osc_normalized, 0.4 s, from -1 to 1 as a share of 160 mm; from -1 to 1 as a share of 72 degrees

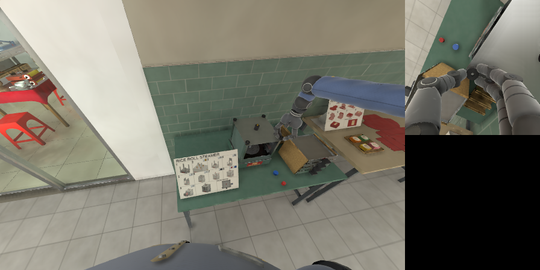R 814 -468 316, 0 1 -100, 70 71 1, 18, tips 0 -23 176, 15 18 178, -15 16 178. Base. Camera 140 -1 972, 69 7 -72, 10 -100 -1

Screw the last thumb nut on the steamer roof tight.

[0.001, 0.001, 0.002, -0.001, 0.006, -0.571, 0.96, 0.000, 0.000, 0.000, 0.000, 0.000, 0.000, 0.000, 0.000, 0.000, 0.000, 0.000, 0.000]
